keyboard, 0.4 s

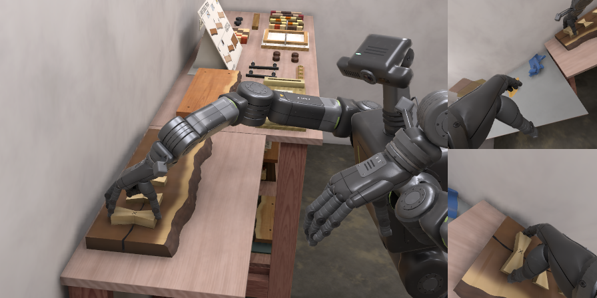R -184 720 1067, 1 100 -1, -99 1 13, 94, tips 15 -7 124, 24 102 125, 6 102 125, -10 43 56, -22 42 51. L 207 489 695, 0 100 0, 100 0 5, 96, tips 15 12 123, 21 -106 124, 4 -106 125, -13 -107 122, -28 -104 102. Base. Camera 779, 1 46 89, 100 -3 0

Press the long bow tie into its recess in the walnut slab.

R> d1 f9 x15
